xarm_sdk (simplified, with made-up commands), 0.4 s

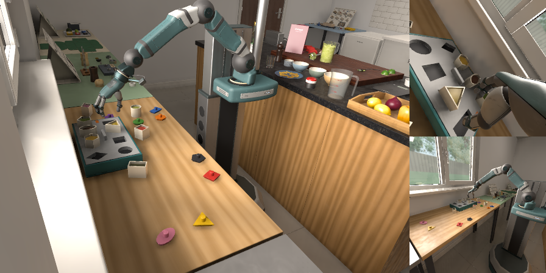R 94 -676 122, -14 -4 -99, 23 -97 1, 56, tips 15 12 125, 24 82 125, 7 83 125. Base. Camera 1255 -890 643, -76 44 -48, 48 88 5
arm.set_servo_cartesian([93.7, -676.0, 122.5, 179.7, 8.6, 13.4])
arm.set_gripper_position(496)
arm.move_thumb(15.1, 11.6, 124.6)
arm.move_index(23.9, 82.3, 125.4)
arm.move_middle(6.6, 82.9, 125.2)
base.move(0.0, 0.0, 0.0)

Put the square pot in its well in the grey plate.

arm.set_servo_cartesian([132.4, -588.4, 115.8, 180.1, 14.7, 25.7])
arm.set_gripper_position(511)
arm.move_thumb(15.2, 10.9, 124.7)
arm.move_index(23.5, 83.1, 125.4)
arm.move_middle(6.6, 83.1, 125.3)
